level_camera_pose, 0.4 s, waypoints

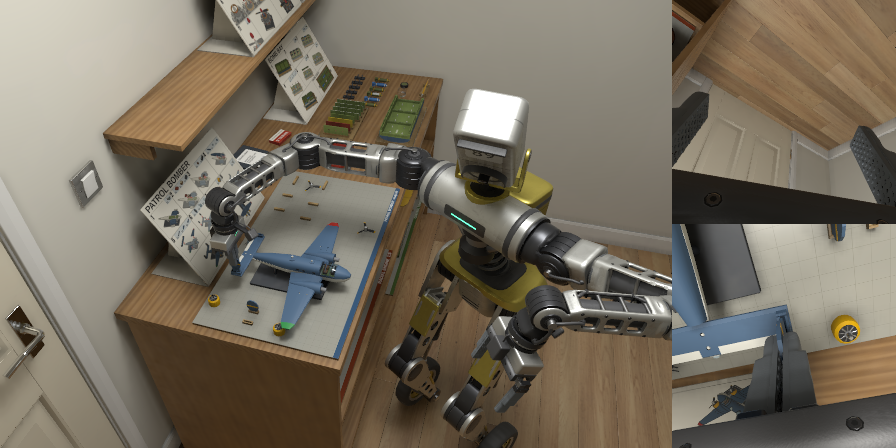R -316 1099 1073, 0 100 0, -30 0 -95, 2. L 265 957 600, -33 94 -6, 18 0 -98, 110. Base. Camera 1228, -2 67 74, 100 3 0
R421775518500600500470500405002 L566739400467594494518500402110 B500500500

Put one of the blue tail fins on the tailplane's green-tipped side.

R421777518500600500470500405000
